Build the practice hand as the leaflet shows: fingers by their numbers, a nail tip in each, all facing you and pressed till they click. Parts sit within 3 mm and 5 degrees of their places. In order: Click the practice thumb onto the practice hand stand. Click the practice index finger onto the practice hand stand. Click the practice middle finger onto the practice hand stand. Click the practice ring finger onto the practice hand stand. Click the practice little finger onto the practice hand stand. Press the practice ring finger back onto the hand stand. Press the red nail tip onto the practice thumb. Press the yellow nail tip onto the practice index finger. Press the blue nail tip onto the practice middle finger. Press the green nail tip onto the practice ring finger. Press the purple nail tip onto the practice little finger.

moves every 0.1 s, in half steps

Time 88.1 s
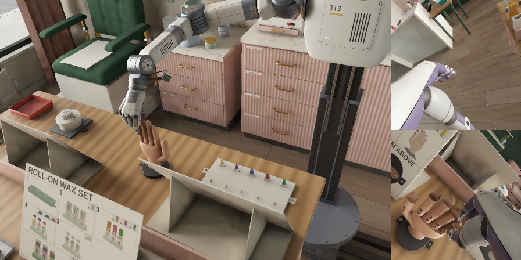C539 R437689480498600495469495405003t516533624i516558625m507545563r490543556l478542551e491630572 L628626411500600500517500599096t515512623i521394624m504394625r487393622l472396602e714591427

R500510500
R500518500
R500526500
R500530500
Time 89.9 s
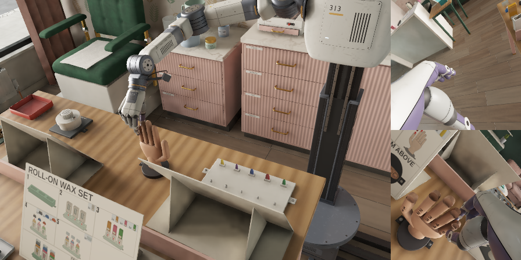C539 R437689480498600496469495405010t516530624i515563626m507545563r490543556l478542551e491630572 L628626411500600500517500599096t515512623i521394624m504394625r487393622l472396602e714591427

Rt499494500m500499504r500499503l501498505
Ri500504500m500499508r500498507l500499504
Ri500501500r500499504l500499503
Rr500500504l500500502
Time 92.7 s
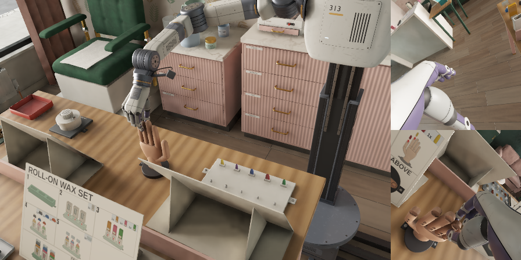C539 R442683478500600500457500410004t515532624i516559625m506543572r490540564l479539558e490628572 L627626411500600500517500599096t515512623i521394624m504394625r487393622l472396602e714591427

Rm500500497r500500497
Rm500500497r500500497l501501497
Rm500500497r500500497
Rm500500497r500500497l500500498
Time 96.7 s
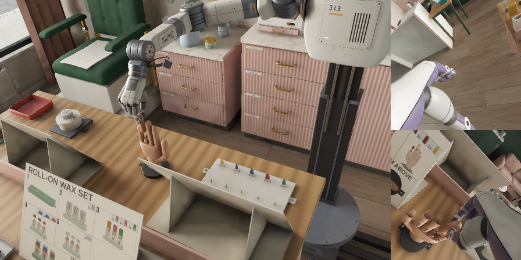C539 R441675478500600499463499407005t515532624i516559625m506545563r490543556l478542551e490627572 L627626411500600500517500599096t515512623i521394624m504394625r487393622l472396602e714591427

R504512499501512503500
R505512497499512502500
R503510499499510502500
R500510500
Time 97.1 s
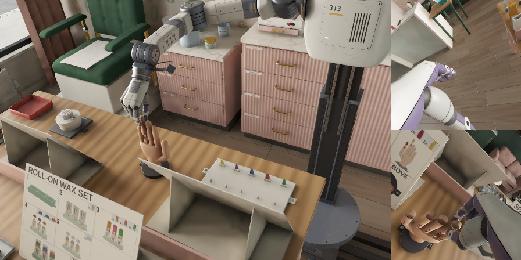C539 R442677478498600500456499410005t517532624i516559625m506545563r490543556l478542551e490627573 L627626411500600500517500599096t515512623i521394624m504394625r487393622l472396602e714591427

R500512500
R500512500
R500510500t501518494
R500510500
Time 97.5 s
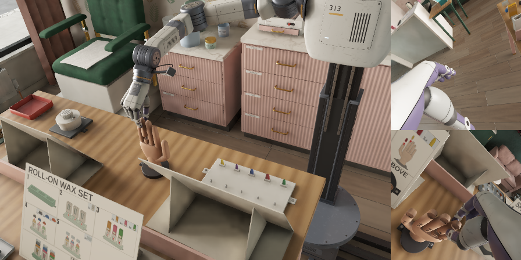C539 R441680478498600500455499411005t517532624i516559625m506545563r490543556l478542551e490627572 L627626411500600500517500599096t515512623i521394624m504394625r487393622l472396602e714591427

R500512500
R500500500
R500498500500500500500
hold
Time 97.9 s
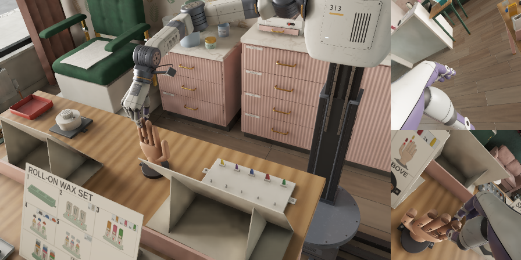C539 R441680478498600500455498411005t517532624i516559625m506545563r490543556l478542551e490627572 L628626411500600500517500599096t515512623i521394624m504394625r487393622l472396602e714591427

R500502500
R502500501
hold
hold
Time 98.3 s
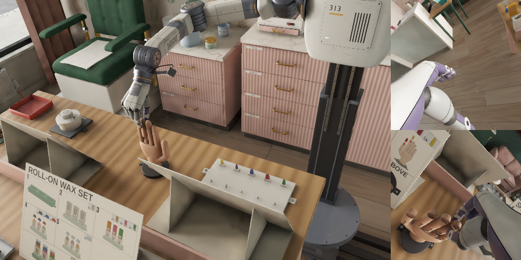C539 R442680478497600499455498411005t517532624i516559625m506545563r490543556l478542551e490627573 L628626411500600500517500599096t515512623i521394624m504394625r487393622l472396602e714591427

R500504500
R500506500
hold
Rt500518494
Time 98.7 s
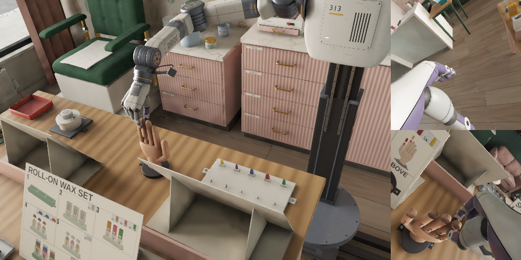C539 R442680478497600499455498411005t517532624i516559625m506545563r490543556l478542551e490627573 L628626411500600500517500599096t515512623i521394624m504394625r487393622l472396602e714591427

hold
hold
R498498499
R498492499501496498500
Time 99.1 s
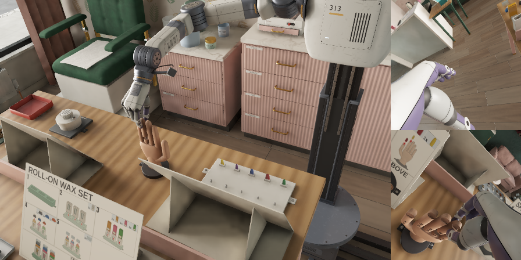C539 R442680478497600499455498411005t516532624i516559625m506545563r490543556l478542551e490627573 L628626411500600500517500599096t515512623i521394624m504394625r487393622l472396602e714591427

R501490498503482497500
R503492497503468497500
R503494499503476499500
R500498500
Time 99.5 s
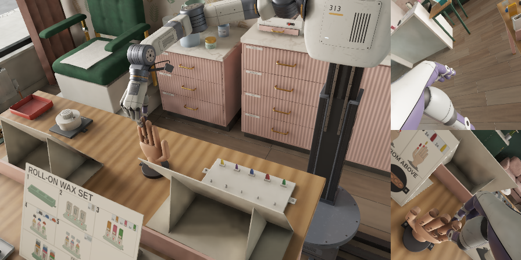C539 R442678477499600501470501405005t515532624i516559625m506545563r490543556l478542551e490628570 L627626411500600500517500599096t515512623i521394624m504394625r487393622l472396602e714591427

R500500500500498500500
hold
hold
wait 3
R498502499
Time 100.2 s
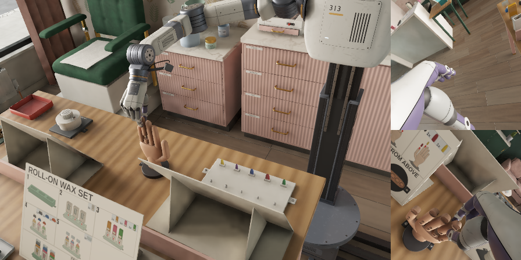C539 R442678477499600501470501404005t515532624i516559625m506545563r490543556l478542551e490628570 L627626411500600500517500599096t515512623i521394624m504394625r487393622l472396602e714591427

hold
R500500500
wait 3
R502502501
R501506503500502500500
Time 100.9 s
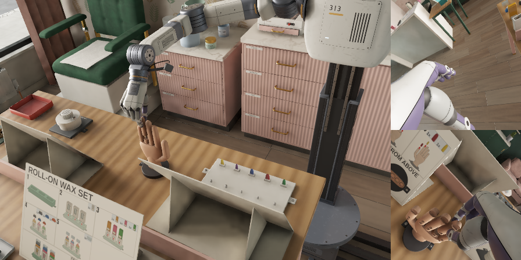C539 R442678477499600501470501404005t515532624i516559625m506545563r490543556l478542551e490628570 L627626411500600500517500599096t515512623i521394624m504394625r487393622l472396602e714591427

R501510503
R500510500
R500510500
R500512500
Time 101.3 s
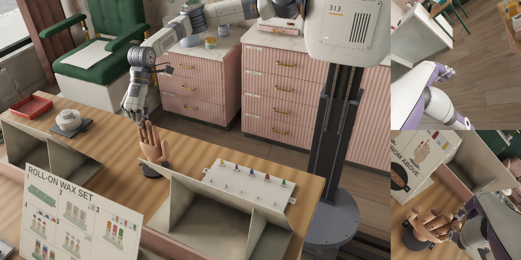C539 R442681478499600501470501405005t515532624i516559625m506545563r490543556l478542551e490629570 L627626411500600500517500599096t515512623i521394624m504394625r487393622l472396602e714591427

R500512500
R500512500
R500512500
R500512500
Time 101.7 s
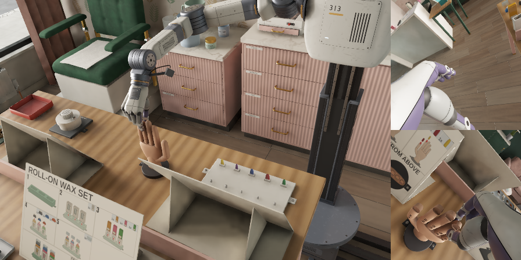C539 R442683478499600501470501405005t515532624i516559625m506545563r490543556l478542551e490629570 L628626411500600500517500599096t515512623i521394624m504394625r487393622l472396602e714591427

R500500500
hold
hold
hold
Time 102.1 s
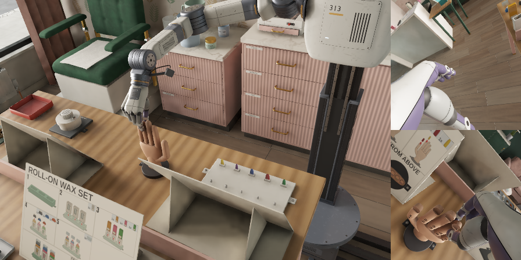C539 R442683477499600501470501405005t515532624i516559625m506545563r490543556l478542551e490629570 L627626411500600500517500599096t515512623i521394624m504394625r487393622l472396602e714591427

hold
hold
R500502500500502500500
R500504500500506500500
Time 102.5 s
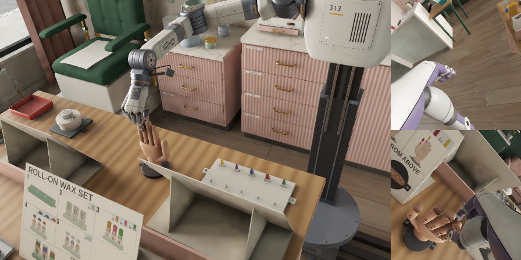C539 R442683477499600501469501405005t515532624i516559625m506545563r490543556l478542551e490629570 L628626411500600500517500599096t515512623i521394624m504394625r487393622l472396602e714591427

R500510500
R500518500
R500524500
R499530502503500499500
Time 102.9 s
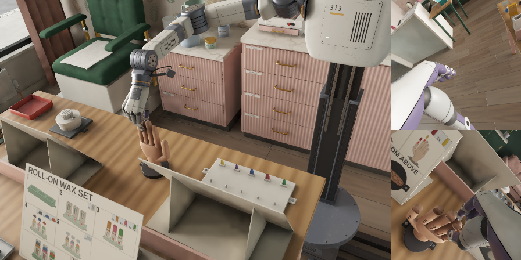C539 R442683477499600500467500406004t515532624i516559625m506545563r490543556l478542551e490630570 L628626411500600500517500599096t515512623i521394624m504394625r487393622l472396602e714591427

R497530501
hold
hold
R499518502
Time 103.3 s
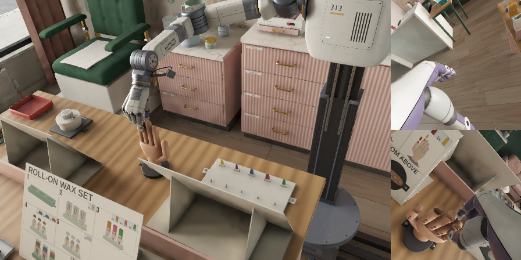C539 R442683478499600500467500406004t515532624i516559625m506545563r490543556l478542551e490630570 L628626411500600500517500599096t515512623i521394624m504394625r487393622l472396602e714591427

R499508502
R498500499
R498496499t501513496i502486495
R500496500t500505499i501495499
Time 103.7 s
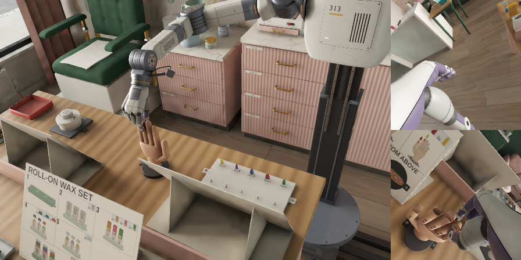C539 R442683477500600502467501406005t515532624i516559625m506545563r490543556l478542551e490630570 L627626411500600500517500599096t515512623i521394624m504394625r487393622l472396602e714591427

Rt500499500i500501500
Rt500497500i500503500
Rt500495500i500505500
Rt500492500i499510500m500499505r500498504l501498503
Rt500495500i499508500m500499504l500499503
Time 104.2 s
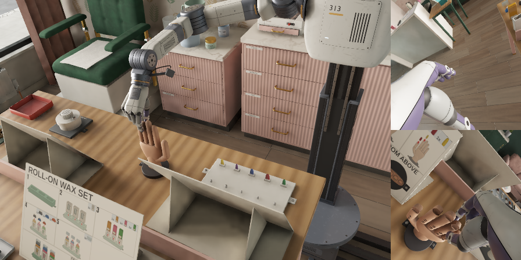C539 R442683478499600502467501406013t515527624i516565626m506544563r490543556l478542551e490629570 L627626411500600500517500599096t515512623i521394624m504394625r487393622l472396602e714591427

Rm500499508r500498507l500499504
R500500500r500500504l500499502
Rr500500503l501498504
R500494500m500501503r500500502
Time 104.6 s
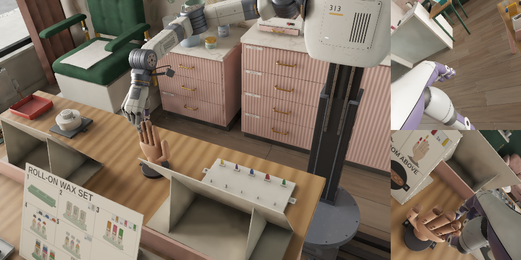C539 R442683478499600502467501406018t515524624i515570626m506543571r490541563l478540556e490629570 L627626411500600500517500599096t515512623i521394624m504394625r487393622l472396602e714591427

R500466500i500499500m500500502r500500502l501499504
R506440500t500504501i500494500m500500503r500499503
R538454491499502504500
R573488483500506506500t500504500i500494500
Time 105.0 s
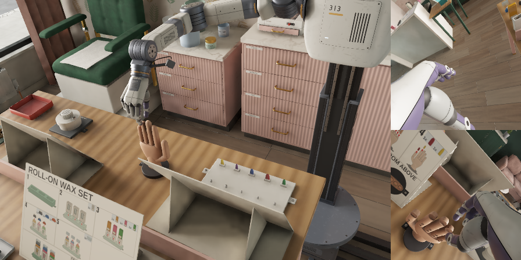C539 R445674477498600501466500406014t515526625i515566626m507543574r490540566l479539560e490626572 L627626411500600500517500599096t515512623i521394624m504394625r487393622l472396602e714591427

R595518478501506509500t500506500i500494500
R600534475501508511500t500504499i500496499
R603544472499508508500t501510497i502491497m500500498r500501498l500501498
R601544473499508508500t500502499i500497499m500501500r500501500l500501500
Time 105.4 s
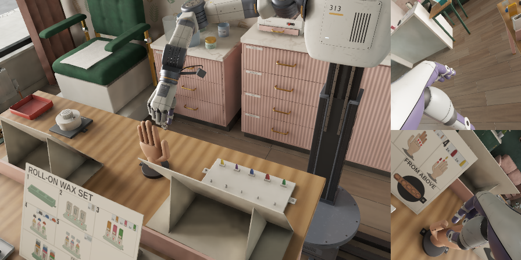C539 R466680472491600502461498408004t515533624i516560625m507543574r490540566l479539559e491627575 L628626411500600500517500599096t515512623i521394624m504394625r487393622l472396602e714591427

R602544476501508509500t500506498i501493498m500500498r500500499l500500499
R603544474501508509500t501510497i502489497m500500497r500500497l500500497
R603546474501508509500t501514496i502486495l501500497e503546459
R603546474501508509500t500493502i499507502m500500502r500500502l500500501e507556452
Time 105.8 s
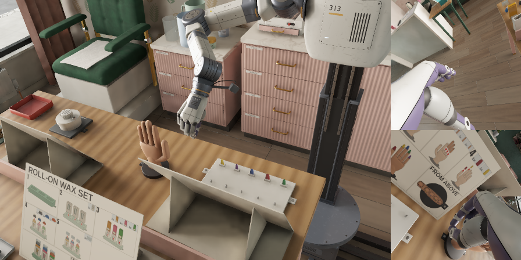C539 R488689467485599503456496410000t516540622i517551623m507543571r490541563l479539557e492636569 L627626411500600500517500599096t515512623i521394624m504394625r487393622l472396602e714591427

R599544473501508511500t499493503i498510503m500500502r500500502l500500502e514566444
R601548473501508509500
R603546474501508509500m500500501r500500501l500500501
R602548476501508509500
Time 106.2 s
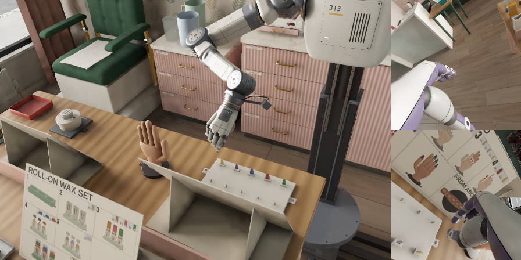C539 R509699461478597505451493413004t515533625i516560625m507543573r490540565l479539559e496651556 L627626411500600500517500599096t515512623i521394624m504394625r487393622l472396602e714591427

R601546473501508511500
R601548473503508509500
R600548475503508509500e560566423
R598548477503508509500e566558426
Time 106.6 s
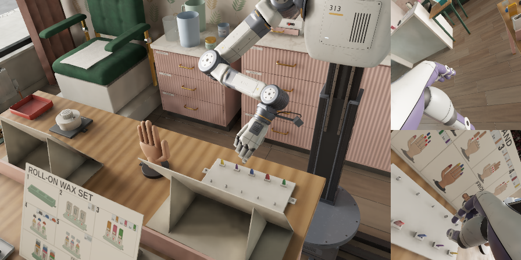C539 R530709456472596508446491416004t515533625i515561625m507543574r490540566l479539559e508667541 L627626411500600500517500599096t515512623i521394624m504394625r487393622l472396602e714591427

R591550477501508509500e569552434
R578550481502506507500e565544447
R545550489501504504500e542528474
R514544496
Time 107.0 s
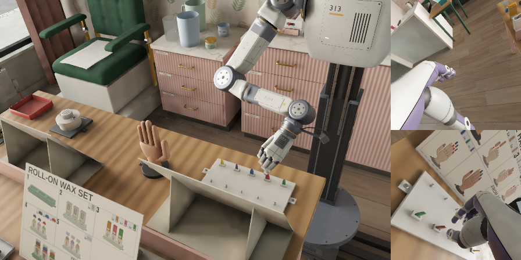C539 R546720452467594510443489419004t515533625i515561625m507543574r490540566l479539559e520676530 L628627410500600500517500599096t515512623i521394624m504394625r487393622l472396602e714591427

R500528500500500500500
hold
hold
R500500500
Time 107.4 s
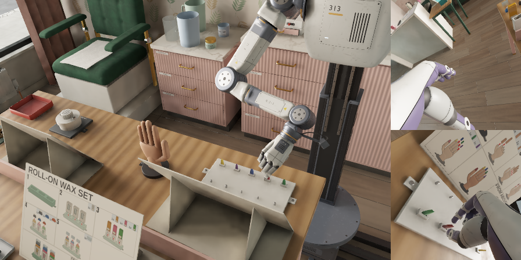C539 R546723452467594510443489419004t515533625i515561625m507543574r490540566l479539559e521677531 L627626411500600500517500599096t515512623i521394624m504394625r487393622l472396602e714591427

hold
hold
R497500501t500507500i500495500
hold
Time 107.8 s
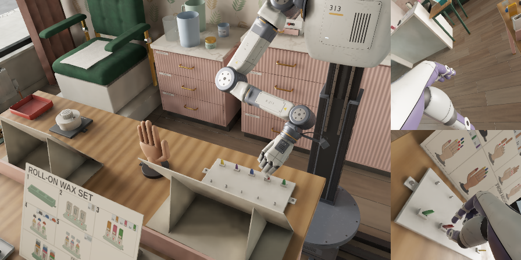C539 R546723452467594510443489419004t515533625i515561626m507543574r490540566l479539559e521677531 L628626411500600500517500599096t515512623i521394624m504394625r487393622l472396602e714591427

R498500499t500507500i501494500
Rt500506500i501494500
Ri501494500
Rt501505498i501495498
